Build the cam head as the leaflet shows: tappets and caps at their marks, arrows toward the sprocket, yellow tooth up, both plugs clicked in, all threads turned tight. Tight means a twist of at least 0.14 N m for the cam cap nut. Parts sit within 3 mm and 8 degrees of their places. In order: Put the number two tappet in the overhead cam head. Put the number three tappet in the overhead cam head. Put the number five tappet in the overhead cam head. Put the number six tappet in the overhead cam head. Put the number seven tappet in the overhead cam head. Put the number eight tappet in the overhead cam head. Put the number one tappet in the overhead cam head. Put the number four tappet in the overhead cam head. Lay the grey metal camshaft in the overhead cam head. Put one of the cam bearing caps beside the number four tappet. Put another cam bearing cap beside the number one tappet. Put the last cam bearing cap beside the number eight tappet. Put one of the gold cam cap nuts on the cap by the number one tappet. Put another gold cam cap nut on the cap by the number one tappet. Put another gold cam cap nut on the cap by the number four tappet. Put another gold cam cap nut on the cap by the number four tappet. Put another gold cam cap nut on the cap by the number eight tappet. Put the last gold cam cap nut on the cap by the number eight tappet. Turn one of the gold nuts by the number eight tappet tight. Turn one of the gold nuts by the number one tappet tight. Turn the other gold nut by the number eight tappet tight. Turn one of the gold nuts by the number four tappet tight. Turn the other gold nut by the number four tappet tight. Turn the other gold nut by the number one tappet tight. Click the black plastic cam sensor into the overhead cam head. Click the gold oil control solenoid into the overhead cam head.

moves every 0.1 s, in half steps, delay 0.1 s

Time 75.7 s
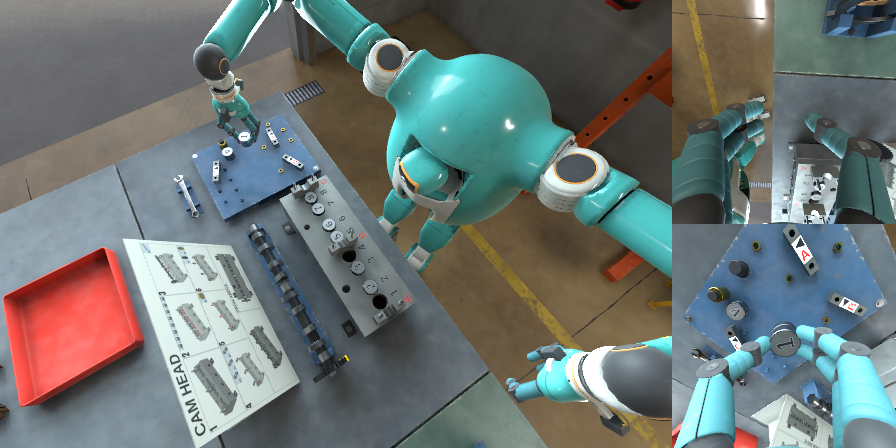C565 R431667394500600499599500486026t500478645i512521646m488521647e467603460 L582649243500600499415500448046t500533646i512469647m488469647e652607262

R563458419501482498500e469496451
R566466418501484498500
R566468416500482500500
R566476416500482500500
R565480415500484500500
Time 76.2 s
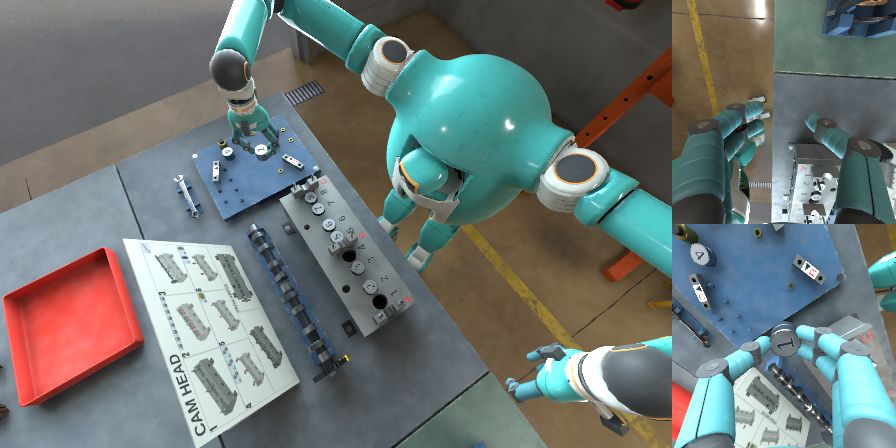C565 R448655373500600500600500503026t500478645i512521646m488521647e459602447 L582649243500600499415500448046t500533646i512469647m488469647e652607262

R565484413498484499500
R567488414498482499500
R567488414500482500500e485486403
R567490414500482500500
R567494414498482499500
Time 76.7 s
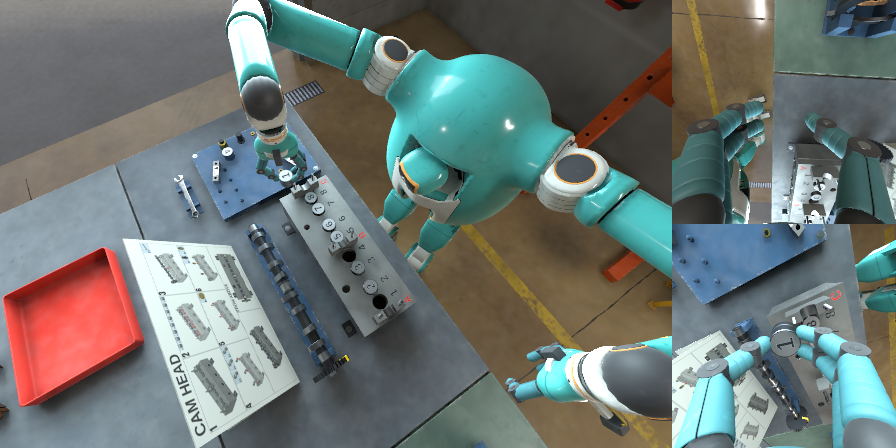C565 R467651349500600500598500519026t500478645i512521646m488521647e452601422 L582649243500600499415500448046t500533646i512469647m488469647e651607262

R567498414498482499500
R567498414498484499500
R567500414500484500500e521494395
R567504414500482500500e528494399
R567506414498482499500e535498402
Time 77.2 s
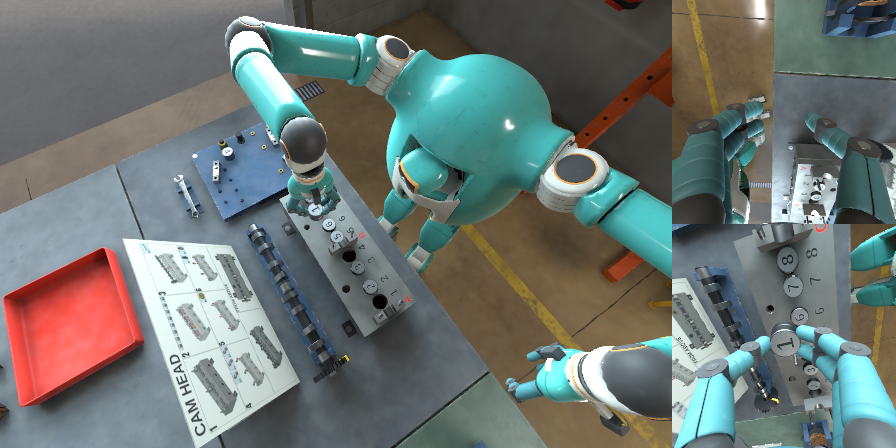C565 R486650325500600500594500535026t500478645i512521646m488521647e454599392 L582649243500600499415500448046t500533646i512469647m488469647e651607262

R566508416498482499500e541502404
R566508416497482501500e548504408
R566514416500484500500e554510410
R567512414498484499500e561508413
R566520416497482501500e566514418
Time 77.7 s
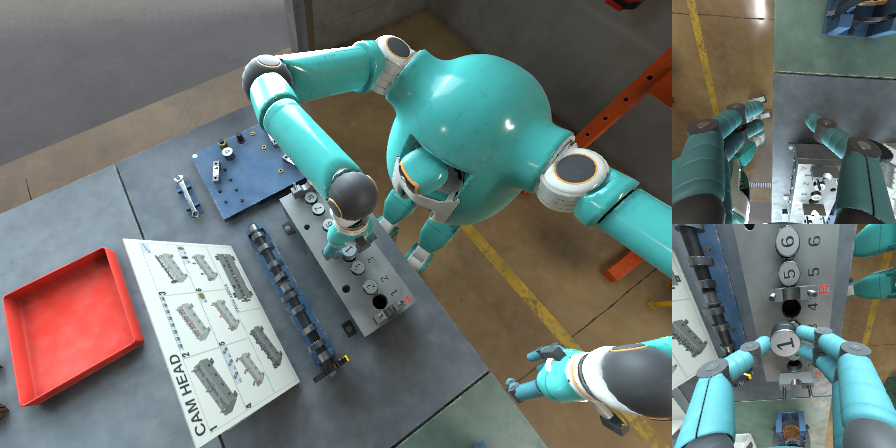C565 R505653302500600500586500550026t500478645i512521646m488521647e466600366 L582648243500600499415500448046t500533646i512469647m488469647e652607262

R562524421497482501500e566520427
R554528430498486499500e565518439
R538538449498490499500
R520548474497492501500
R506548492
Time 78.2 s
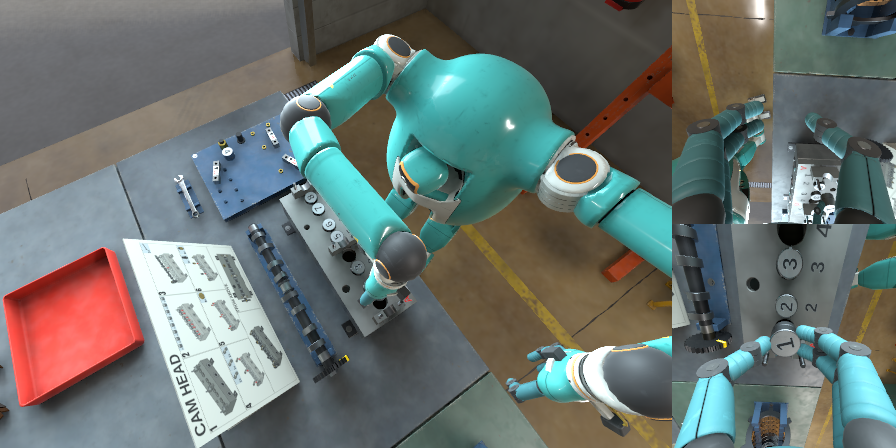C565 R521660282501600500579500562026t500478645i512521646m488521647e484605347 L582648243500600499415500448046t500533646i512469647m488469647e652607262

R500534500
R499518502500500500500
hold
hold
hold
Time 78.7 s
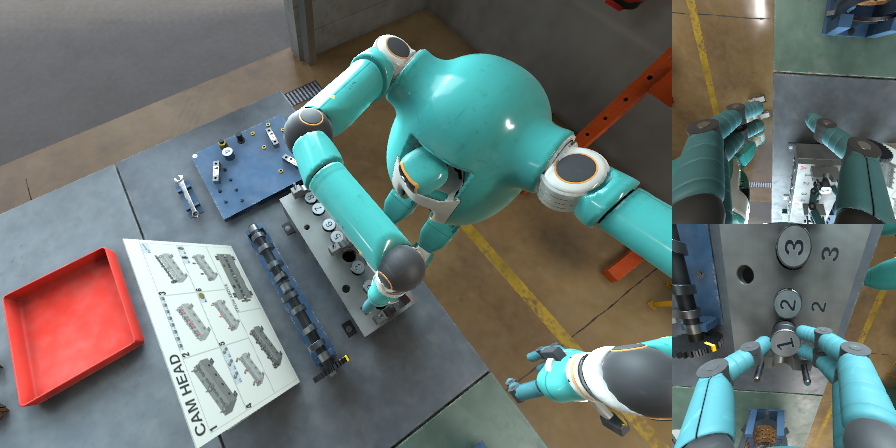C565 R521668281500600500577500563026t500478645i512521646m488521647e484610346 L582649243500600499415500448046t500533646i512469647m488469647e652607262

R502506496
R502514495
R503516497
R501512498
R500512500
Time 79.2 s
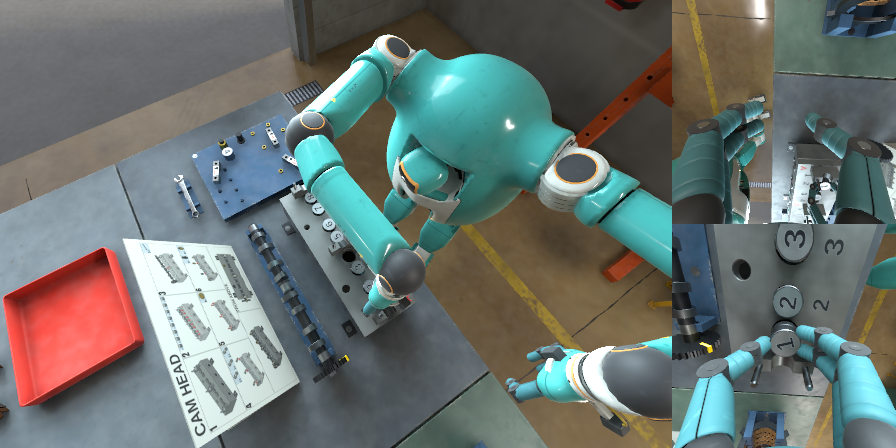C565 R522671280500600500577500563026t500478645i512521646m488521647e484611345 L582649243500600499415500448046t500533646i512469647m488469647e652607262

R500512500
R500514500
R500512500
R500508500
hold
